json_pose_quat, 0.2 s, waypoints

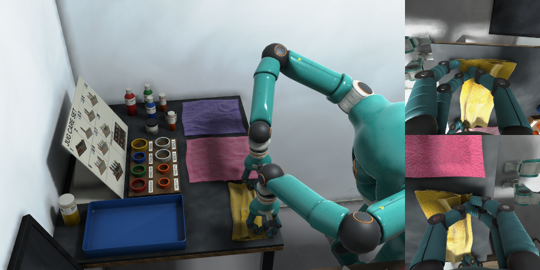R 487 -90 17, 0 1 -100, -100 6 0, 0, tips 0 -8 142, 12 3 143, -12 -2 144. L 531 107 19, 9 -1 -100, 99 -7 9, 1, tips 0 0 144, 12 -29 146, -12 -6 147. Base. Camera 828 978 1110, -12 -78 -61, -99 17 -3
{"right": {"position": [0.487, -0.090, 0.017], "rotation": [0.001, -0.684, 0.729, 0.003], "gripper": 0.000, "thumb": [0.000, -0.008, 0.142], "index": [0.012, 0.003, 0.143], "middle": [-0.012, -0.002, 0.144]}, "left": {"position": [0.531, 0.107, 0.019], "rotation": [0.035, 0.730, 0.682, 0.028], "gripper": 0.001, "thumb": [0.000, 0.000, 0.144], "index": [0.012, -0.029, 0.146], "middle": [-0.012, -0.006, 0.147]}, "base": [0.000, 0.000, 0.000]}

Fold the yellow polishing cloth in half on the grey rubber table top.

{"right": {"position": [0.487, -0.090, 0.016], "rotation": [-0.001, -0.684, 0.729, 0.004], "thumb": [0.000, 0.017, 0.126], "index": [0.012, -0.011, 0.135], "middle": [-0.012, -0.021, 0.132]}, "left": {"position": [0.534, 0.106, 0.014], "rotation": [0.041, 0.729, 0.682, 0.031], "gripper": 0.000, "thumb": [0.000, -0.008, 0.139], "index": [0.012, -0.019, 0.144], "middle": [-0.012, 0.005, 0.142]}}
